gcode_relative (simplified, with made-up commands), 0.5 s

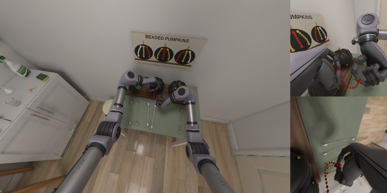R 566 -78 955, 52 76 -38, -68 10 -73, 1, tips 14 35 108, 22 57 109, 5 45 63, -12 43 56, -28 40 51. L 619 -73 1010, -21 -43 -88, -55 79 -26, 1, tips 15 -35 108, 22 -56 110, 5 -45 63, -12 -43 56, -28 -40 51. Base. Head 0 60. Camera 227 0 1592, 50 0 -87, 0 -100 0

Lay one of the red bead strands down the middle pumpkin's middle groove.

T1 G91 G1 X16.8 Y11.3 Z-16.9 A13.1 B-2.4 C-6.2 S0.0
T1 M100 (thumb) 0.2 3.4 -1.5
T1 M100 (index) -0.5 -3.6 -1.8
T2 G91 G1 X16.9 Y-2.3 Z-3.5 A-6.3 B1.0 C8.8 S0.0
